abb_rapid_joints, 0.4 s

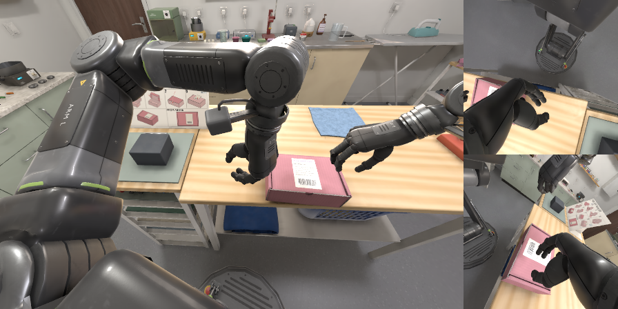R joints 82 41 -62 90 113 -87 -51, 461 -134 1012, -1 3 -100, -20 98 3, 34, tips 15 22 124, 24 71 125, 6 72 125, -10 40 66, -22 39 59. L joints 113 30 -85 119 114 -100 -21, 312 131 1059, 19 65 -74, 31 67 67, 20, tips 15 -29 125, 23 -64 126, 6 -65 125, -10 -40 66, -21 -39 60. Torso joints 265. Base. Head 24 44. Camera 99 33 1354, 61 29 -74, 41 -91 -3
T_ROB_R: MoveAbsJ [82.4,41.4,-61.9,90.4,112.6,-86.9,-51.3], vmax, fine, tool0;
T_ROB_R: g_MoveTo 34.1;
T_ROB_R: Set_thumb [14.8,22.3,124.2];
T_ROB_R: Set_index [23.8,71.2,125.2];
T_ROB_R: Set_middle [5.9,71.5,125.1];
T_ROB_R: Set_ring [-10.0,40.0,65.9];
T_ROB_R: Set_little [-21.5,39.3,59.3];
T_ROB_L: MoveAbsJ [113.3,30.4,-85.5,119.2,114.1,-100.5,-20.6], vmax, fine, tool0;
T_ROB_L: g_MoveTo 20.1;
T_ROB_L: Set_thumb [15.0,-29.4,124.7];
T_ROB_L: Set_index [23.4,-64.4,125.6];
T_ROB_L: Set_middle [6.1,-64.7,125.4];
T_ROB_L: Set_ring [-10.2,-40.2,66.0];
T_ROB_L: Set_little [-21.0,-38.5,59.7];
Set_torso [265.2];
Set_base [0.0,0.0,0.0];
Set_head [24.1,44.0];

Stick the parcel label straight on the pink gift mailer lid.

T_ROB_R: MoveAbsJ [85.7,45.1,-58.5,79.0,115.2,-97.9,-61.0], vmax, fine, tool0;
T_ROB_R: g_MoveTo 34.4;
T_ROB_R: Set_thumb [14.6,22.2,124.2];
T_ROB_R: Set_index [23.4,71.5,124.8];
T_ROB_R: Set_middle [5.8,71.7,125.1];
T_ROB_R: Set_ring [-10.1,40.1,66.1];
T_ROB_R: Set_little [-21.3,39.3,59.3];
T_ROB_L: g_MoveTo 19.9;
T_ROB_L: Set_thumb [15.1,-29.7,124.5];
T_ROB_L: Set_middle [6.1,-65.1,125.3];
T_ROB_L: Set_ring [-10.3,-40.2,65.8];
T_ROB_L: Set_little [-20.6,-38.6,59.7];
Set_base [-0.1,0.0,0.0];
